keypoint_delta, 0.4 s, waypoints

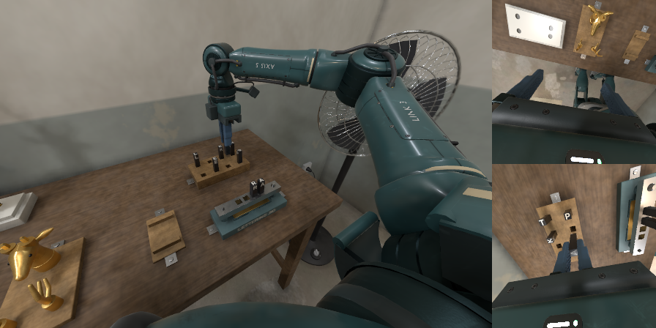R -60 259 449, 0 100 0, 51 0 -86, 13. L -384 105 9, 0 100 0, 86 0 52, 110. Base. Head -31 38. Camera 1196, 0 62 79, 100 0 0

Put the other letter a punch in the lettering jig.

R518465427508499488495499510 L500500500 B500500500
